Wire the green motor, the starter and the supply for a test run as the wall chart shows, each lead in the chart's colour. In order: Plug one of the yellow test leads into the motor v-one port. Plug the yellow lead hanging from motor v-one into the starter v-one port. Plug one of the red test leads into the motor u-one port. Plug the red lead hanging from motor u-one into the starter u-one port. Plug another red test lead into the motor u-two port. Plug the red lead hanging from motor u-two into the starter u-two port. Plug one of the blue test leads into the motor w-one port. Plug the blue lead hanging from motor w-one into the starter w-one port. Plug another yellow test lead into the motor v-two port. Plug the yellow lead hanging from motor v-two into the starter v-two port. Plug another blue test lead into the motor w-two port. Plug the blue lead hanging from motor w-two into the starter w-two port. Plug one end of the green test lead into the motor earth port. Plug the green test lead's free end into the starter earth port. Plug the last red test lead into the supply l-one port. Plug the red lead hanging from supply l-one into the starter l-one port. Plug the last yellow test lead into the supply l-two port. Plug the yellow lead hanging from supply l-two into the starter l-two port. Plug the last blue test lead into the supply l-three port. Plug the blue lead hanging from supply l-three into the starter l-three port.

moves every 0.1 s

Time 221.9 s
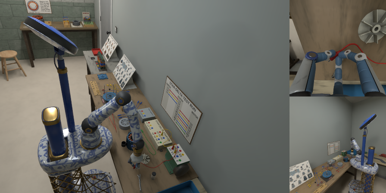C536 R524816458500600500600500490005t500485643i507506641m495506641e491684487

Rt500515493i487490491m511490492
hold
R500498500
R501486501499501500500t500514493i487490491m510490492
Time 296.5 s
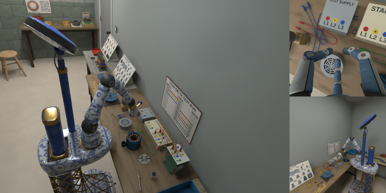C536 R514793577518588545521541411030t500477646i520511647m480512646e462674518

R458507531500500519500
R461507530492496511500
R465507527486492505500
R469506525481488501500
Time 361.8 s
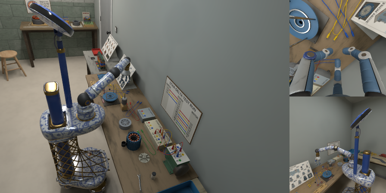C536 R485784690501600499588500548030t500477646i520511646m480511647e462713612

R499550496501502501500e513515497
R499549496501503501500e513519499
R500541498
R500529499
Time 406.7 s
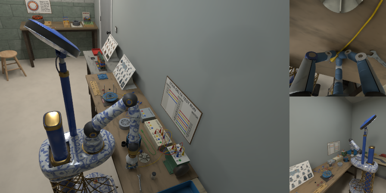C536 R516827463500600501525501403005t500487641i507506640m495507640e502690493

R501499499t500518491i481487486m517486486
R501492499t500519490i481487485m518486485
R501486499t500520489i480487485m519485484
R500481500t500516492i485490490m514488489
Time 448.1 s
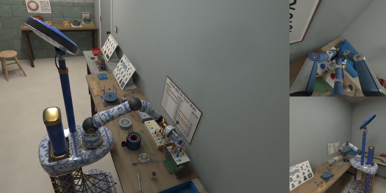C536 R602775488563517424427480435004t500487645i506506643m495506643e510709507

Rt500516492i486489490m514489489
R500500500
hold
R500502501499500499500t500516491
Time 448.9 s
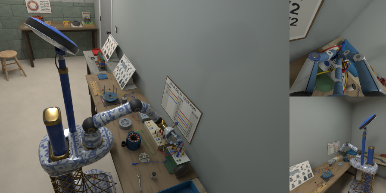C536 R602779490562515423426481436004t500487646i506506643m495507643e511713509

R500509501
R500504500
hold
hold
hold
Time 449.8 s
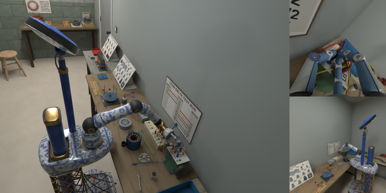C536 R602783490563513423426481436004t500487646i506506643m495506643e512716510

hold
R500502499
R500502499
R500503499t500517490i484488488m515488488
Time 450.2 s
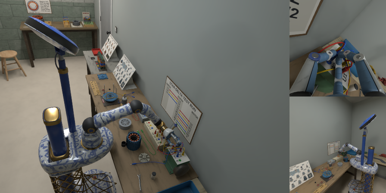C536 R602783489563513423425481436004t500487646i506506643m495506643e513716510

Rt500520488i482486485m518486485
R500502500t500522486i479485482m520485482
Rt500523486i478484481m522484481
hold
Rt500523485i476483479m523483479
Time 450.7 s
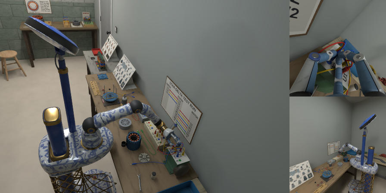C536 R602783489563513423425481436004t500488645i506507643m495507643e513716510

R499503501503500503500t500524484i475483477m524482477
R498504502505500505500t500525484
R498505503506500506500
R498507503507500506500
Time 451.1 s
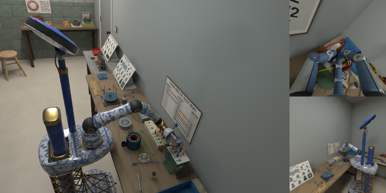C536 R601784490562520424426481435003t500488645i506507643m495507643e512714508

R498508503505500505500
R498508502503499503500
R499508502502499502500
Ri475482478
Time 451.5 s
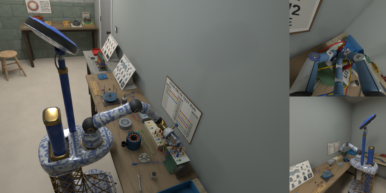C536 R601785490562525425427482434003t500488645i506507643m496507643e512712507

R499506501501500502500
hold
Rm524482477
R500503501t500518489i482487486m517486485
R500500500502500503500t500505497i497495497m502495497
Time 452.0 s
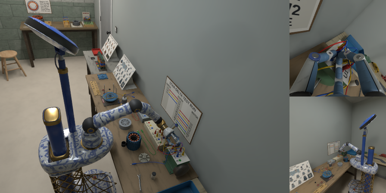C536 R601785490561526425427482434004t500488645i506507643m496507644e512712507

R501498499510500511500t500495501i508502503m490502502
R501496498518499519500t500494502i510503504m489503503
R502494497523499523500t500494502i509502504m491502503e493476461
R503493497524498524500t500496501i508502503
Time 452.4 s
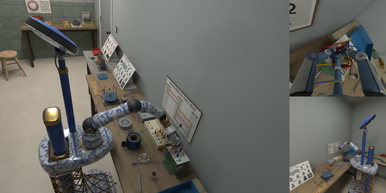C536 R601784490551558437432481429019t500481647i515509647m485509646e509705497

R504493498525497524500t500499500i503500501
R503492499525497524500i500500499
R503493499525497523500t500501500
R504494498525497523500
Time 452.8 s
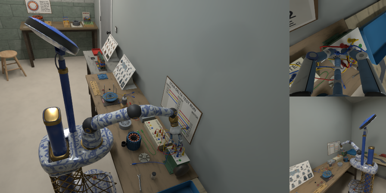C536 R602782490529589464441487420021t500481647i516509646m485509647e510705483

R504495497525497522500
R505495497523497520500
R503498498517498514500
hold
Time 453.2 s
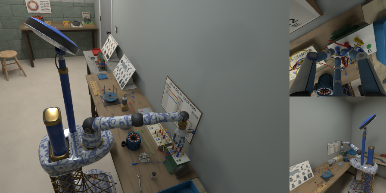C536 R603781490507599491446497416020t500482647i515508646m485509647e517720481

Ri501501501
hold
hold
Rt500505500i497499501m504498500
Rt500506500i496498500
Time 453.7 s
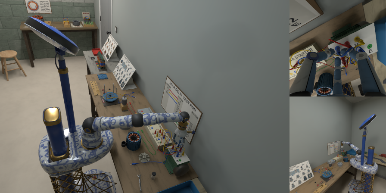C536 R602781490507599491446497416019t500483647i515508647m485508647e518721481

Rt500506500i495498500m505498500
hold
Rt500507497i492495496m508495496
Rt500514492i482489489m517490489
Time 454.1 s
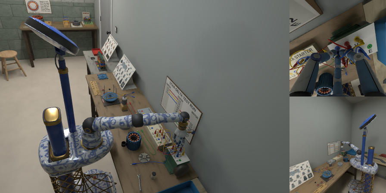C536 R602781490507599491446497416008t500489647i511507647m490506647e518722481

Rt500518489i477487484m522487484
R500498500t500512494i484491490m514492491
R500498499t500508496i488493493m510494494
R500502499
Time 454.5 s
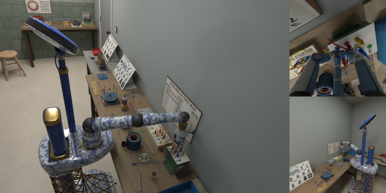C536 R602781490507599492446497416001t500492645i508505645m493504645e518722481

R500506500i489493493
R500509500
R501512500t500509495i487492492m511494493
R501514500t500510494i486492491m512493492
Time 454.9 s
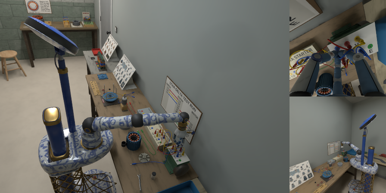C536 R602782490507599492446497416001t500492645i508505645m493504644e518722480

R502515500t500511494i484491490m514492491
R501512500t500512493i483490489m515491490
Rt500515491i480489486m518490488
Ri480488486
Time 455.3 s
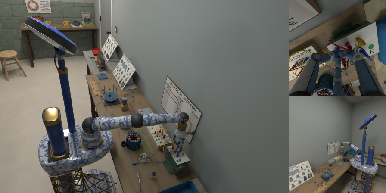C536 R602783490507599492445497416001t500492645i508505645m494504644e518722480

Rt500516491i479488485m519489487
R501510500t500514492i481489487m517490488
R501504500t500505496i490494493m508496495
R500496500t500492500i504502500m494504501
R500484500t500486502i511507502m487508503
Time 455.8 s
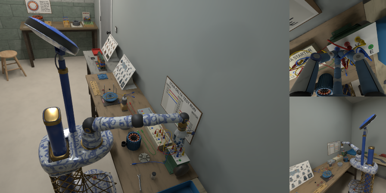C536 R602783489507599492445497416003t500490644i509505645m493504644e518721480

R497469500502502501500t500485502i512507502m486509503
R490460499505508504500t500492502i512507502m490505502
R482462496509515507500t500498500i505503500m496502500
R475472493514521509500i501500500
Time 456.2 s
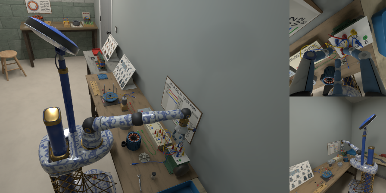C536 R598768489502600498437500423032t500477647i522513647m480511646e517720483

R468482490516523512500i498499500
R463490487516522514500
R461495488514516514500m501500500
R458500488511506512500e479488452
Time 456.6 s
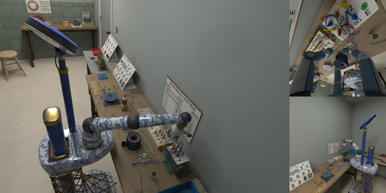C536 R584763485488597521417502444030t500477646i520512647m480512646e511712465

R457505488508496509500e477489456
R457511488504486505500
R455515488502478502500
R453519487501471500500
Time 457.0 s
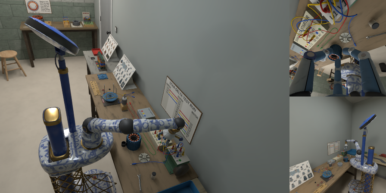C536 R566767481477594525427500431029t500477646i520512647m481512646e500706449

R452521487501468499500
R452524488500468497500
R454527489500468495500
R457530489500469493500
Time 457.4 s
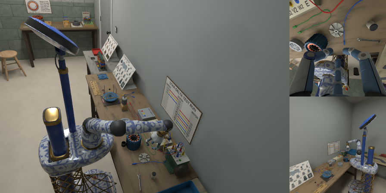C536 R546777476474596512465503406029t500477646i520512647m481512646e488700439

R461533490500471491500
R463535491499473488500
R465538492498474487500
R468542492498474487500e476493489
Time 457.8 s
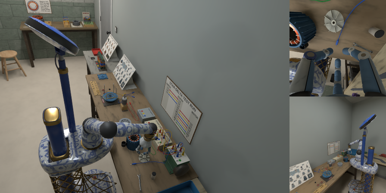C536 R533790472485599503501503400029t500477646i520512647m481512646e476697432

R474541493499477489500e484498491
R484535497501485492500e493506491
R494525499502492496500
R499512500
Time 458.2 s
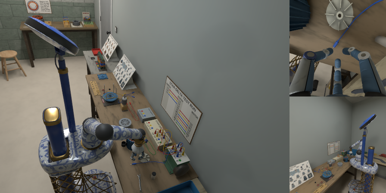C536 R524806470499600499528500404029t500477646i520512647m481512646e472698428

hold
hold
hold
R501510500
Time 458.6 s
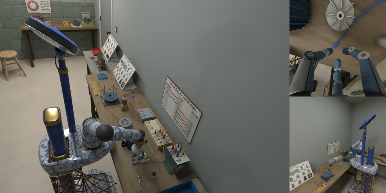C536 R524808470500600500530500405029t500477646i520512647m481512646e472699428

R501521501500500499500
R501526502
R500525502
R500525501
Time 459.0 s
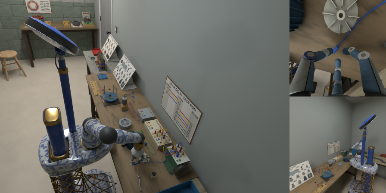C536 R524818471500600500530500405029t500477646i520512647m481512646e478704427

R500524500
R500520500
R500515500
R500511500e504510496
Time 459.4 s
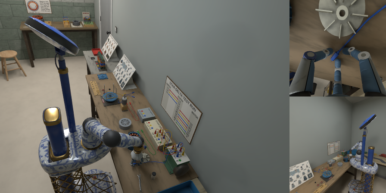C536 R525826470500600500530500405029t500478646i519511646m481512646e483709427

R500509500e503509496
R500509500t500499501e503507498
R500509500500500500500t500501500i497498499m503498499e503506499
Rt500506499i491494497m509494497e503505499
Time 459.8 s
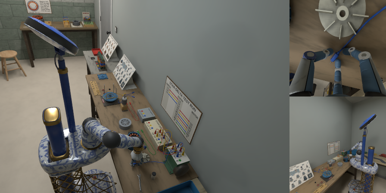C536 R525827471501600500530500405029t500478645i519512646m481512646e482710426

R500509499t500511496i485490493m515491493
R500507498t500512495i485490492m515490492
R501501497t500506498i494496497m506496497
R501494497t500496502i507503503m494502503
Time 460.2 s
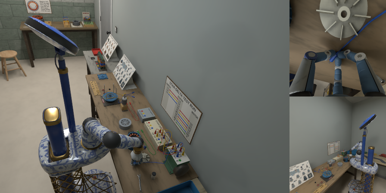C536 R524827471501600501530501405006t500484643i507505640m492506641e482710426

R499492497t500492504i514507506m487506506
R497493497500501500500t500491503i515508506m486507505
R498500498t500494502i509505503m491505503
R500507499
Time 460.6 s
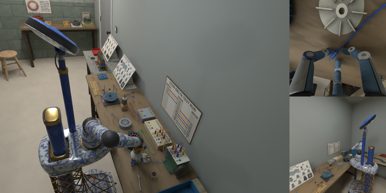C536 R524825470501600501529500404032t500475646i521512646m479512646e481708426

R500510500m499500500
R500509501
R500510500
Rt500502500i497498500m503498500
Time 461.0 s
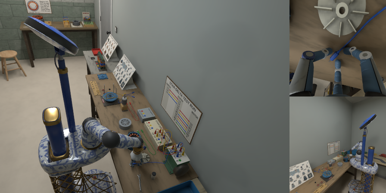C536 R524827470501600501529500404033t500476646i521513646m479513646e482709426

Rt500507498i491494497m509494497
Rt500513495i484490492m516490492
Rt500518492i478486487m522486487
R500508498t500522489i476486483m524486483
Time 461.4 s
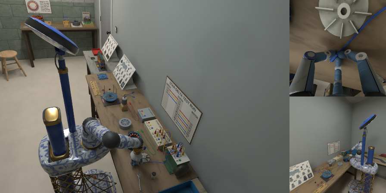C536 R524828471501600502529501404006t500485641i507505639m493506639e482710426

R500506500t500518491i481488486m519488486
R500505500t500518491
hold
Rt500518491i482488487m517487487
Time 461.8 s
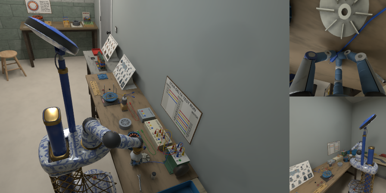C536 R524828471501600501529501404004t500486641i506506639m495507639e482710426

hold
Rt500517492i483488488m516487488
Rt500515493i485489490m514488490
R500504499t500517492i484488488m515488488
